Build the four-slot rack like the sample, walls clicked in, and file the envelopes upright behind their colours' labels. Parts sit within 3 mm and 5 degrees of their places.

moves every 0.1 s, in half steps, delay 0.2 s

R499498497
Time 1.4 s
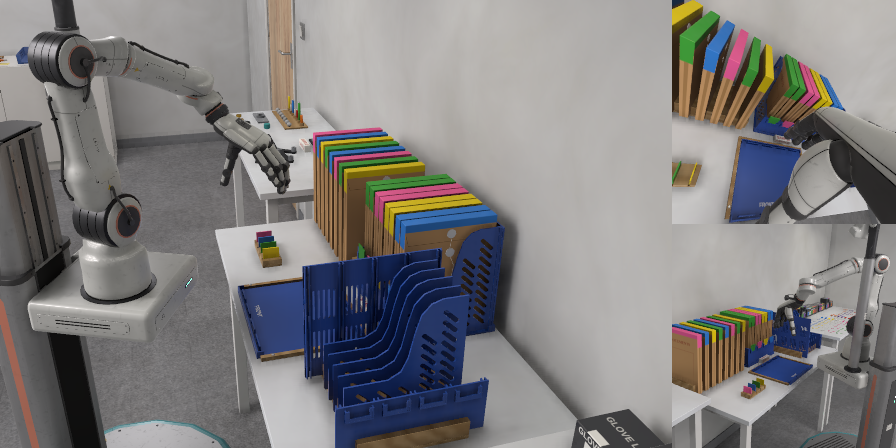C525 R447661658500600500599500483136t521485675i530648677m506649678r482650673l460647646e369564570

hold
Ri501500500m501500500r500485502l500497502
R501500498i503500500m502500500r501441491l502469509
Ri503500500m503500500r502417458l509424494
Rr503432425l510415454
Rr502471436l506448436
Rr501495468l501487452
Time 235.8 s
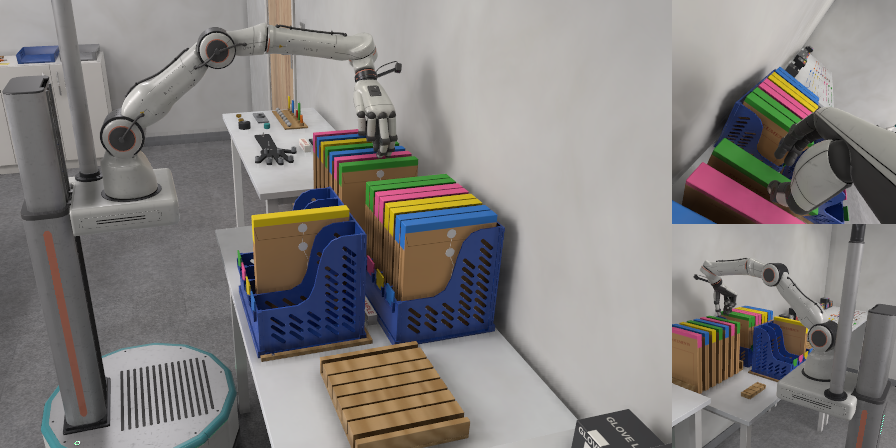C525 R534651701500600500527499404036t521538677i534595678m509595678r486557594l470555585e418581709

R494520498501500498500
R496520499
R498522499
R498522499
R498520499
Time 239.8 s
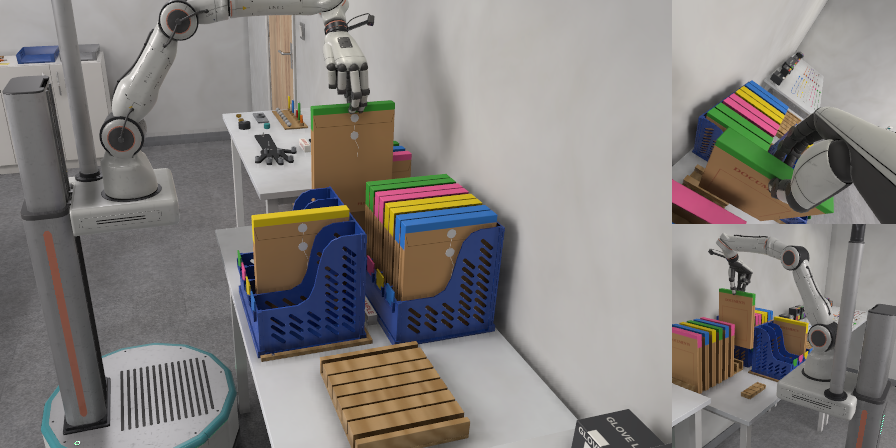C525 R512614690502600500528499404024t521541676i534587678m509587678r485561579l469559572e396561702

R435424469
R436428467499498502500
R433432464502498501500
R432436455
R431438446
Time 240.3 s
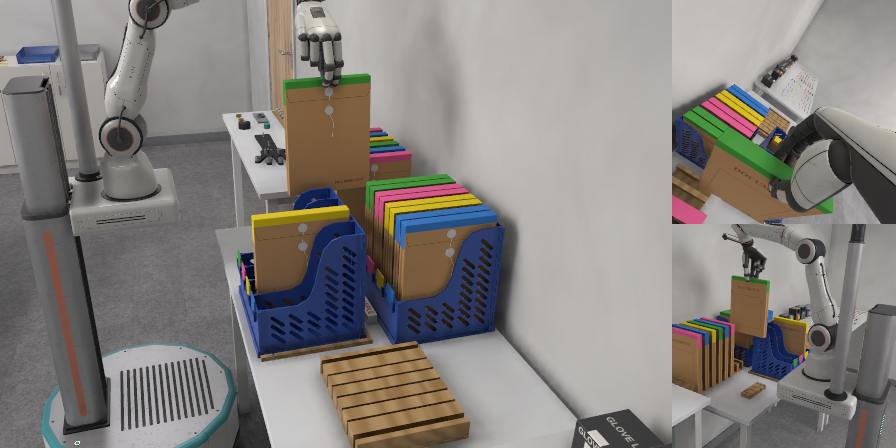C525 R494594681503600500530499405024t521541676i534587678m509587678r485561579l469559572e379553698

R432442436
R433448428497502501500
R439462425
R447476431497504501500
R458494441
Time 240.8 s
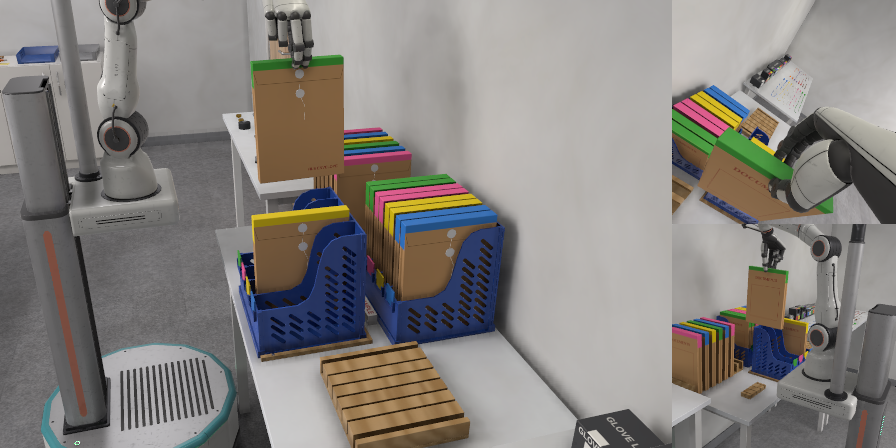C525 R476580664503600501529500404024t521541676i534587678m509587678r485561579l469559572e363550694

R470510454496502500500
R482520469496502500500
R489524483
R495520492
R498512499
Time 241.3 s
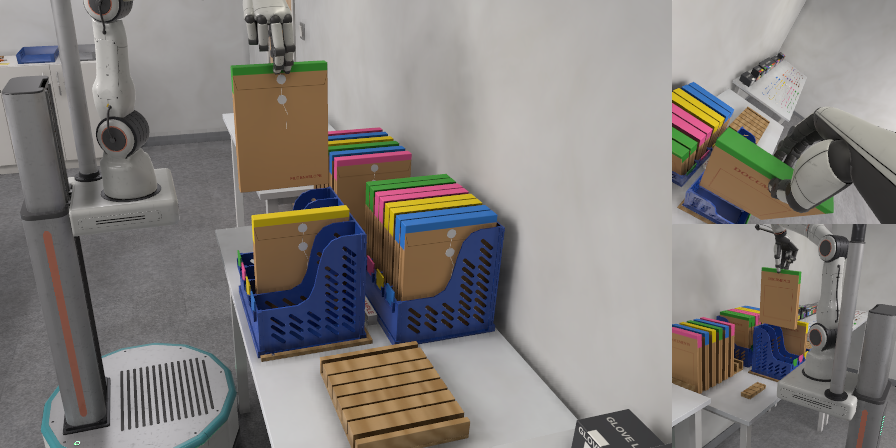C525 R467582651503600499528499404024t521541677i534587678m509587678r485561579l469559572e353549694

R497502501
R498498499
R498496499
hold
hold
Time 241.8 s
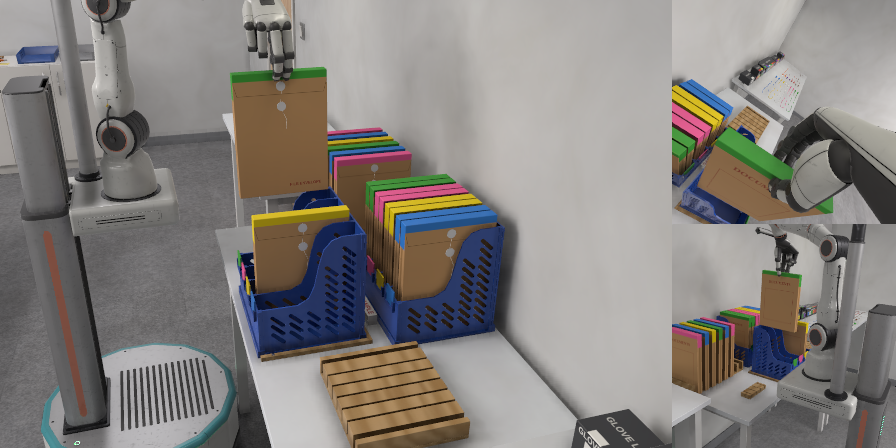C525 R467585651502600499527498404024t521541677i534587678m509587678r485561579l469559572e352549694

hold
R498506499
R500522500
R501544498
R501564498502500501500
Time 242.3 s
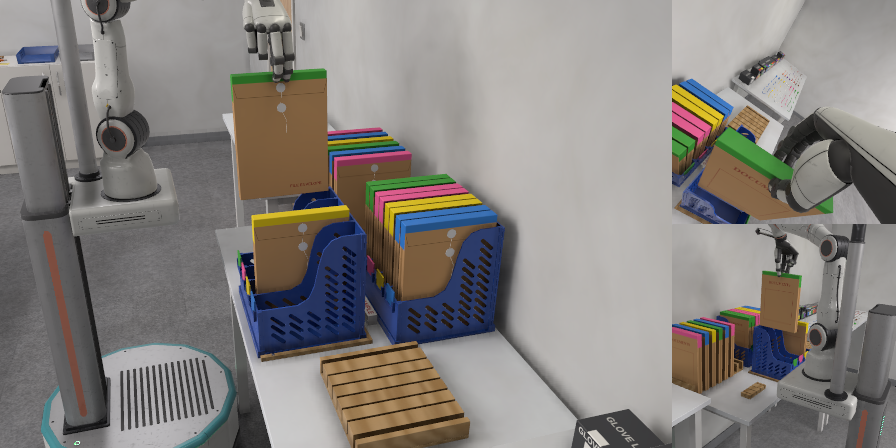C525 R467587650502600499527498404024t521541677i534587678m509587678r485561579l469559572e352549694

R503584499
R504598500500502500500
R506606502
R505604504
R502600507
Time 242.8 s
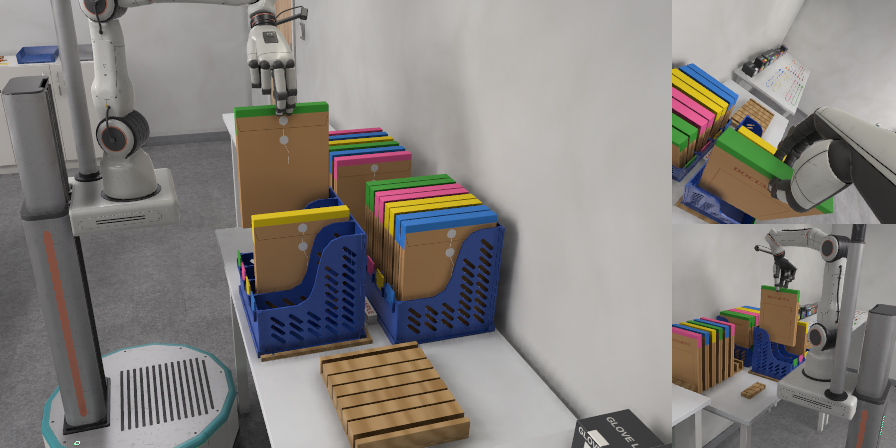C525 R468610650501600500527499404024t521541677i534587678m509587678r485561579l469559572e350549694

R501596509
R498590510
R496584511
R492580510
R493570508
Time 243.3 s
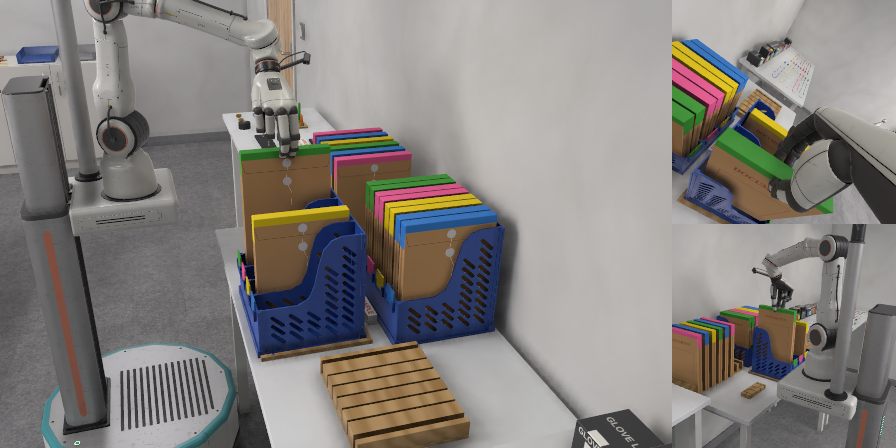C525 R469638652502600499527499404024t521541677i534587678m509587678r485561579l469559572e353549694

R496554505t501519494m499489495
R497544503
R497528501
R497514501
R496504500
